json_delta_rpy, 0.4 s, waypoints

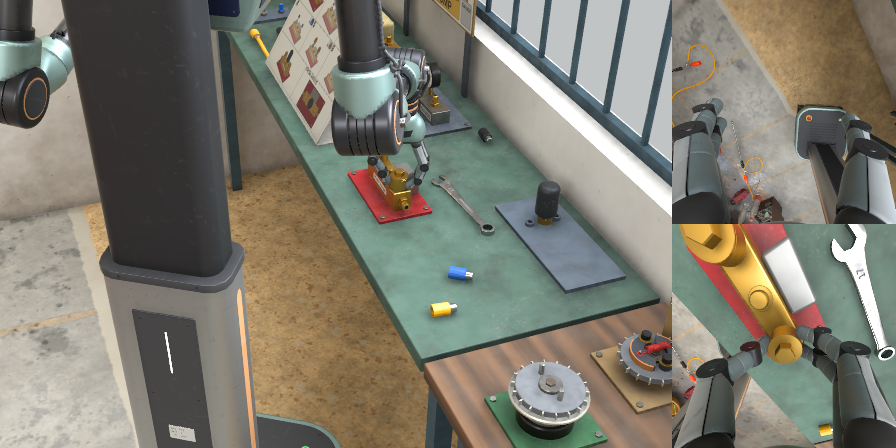R 324 -275 69, 0 1 -100, 11 -99 -1, 25, tips 0 -22 145, 12 20 146, -12 21 146. L 332 270 195, 25 8 -97, -1 -100 -8, 126, tips 0 75 145, 12 -74 147, -12 -74 147. Base. Camera -1138 -523 1043, 78 20 -59, 24 -97 -1

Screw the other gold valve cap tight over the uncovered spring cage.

{"right": {"position": {"x": -1.5, "y": -1.8, "z": 0.1}, "rotation": {"roll": -0.3, "pitch": 0.3, "yaw": -28.1}, "grip": 0.07, "thumb": {"thumb_x": 0.0, "thumb_y": 43.2, "thumb_z": -28.1}, "index": {"index_x": 0.0, "index_y": -32.2, "index_z": -16.2}, "middle": {"middle_x": 0.0, "middle_y": -35.4, "middle_z": -17.8}}, "left": {"position": {"x": 0.6, "y": -0.3, "z": -0.1}}, "base": {"forward": 0.0, "left": -0.1, "turn_left": 0.0}}
